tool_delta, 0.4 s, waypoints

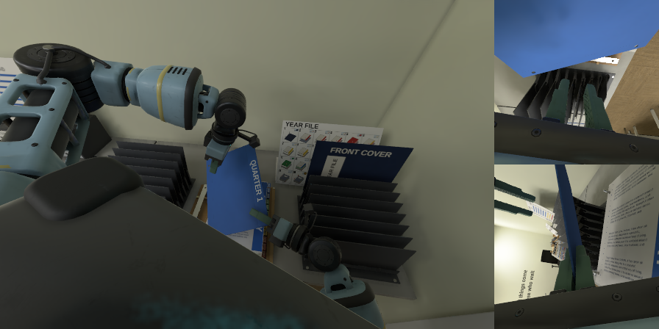R 23 481 272, -78 17 60, 41 86 29, 2. L -99 392 384, -30 95 5, -24 -3 -97, 21. Base. Head 30 45. Camera 682, 0 71 71, 100 0 0

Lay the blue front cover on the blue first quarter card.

R470527500511517541499 L520504557499501490500 B500501499
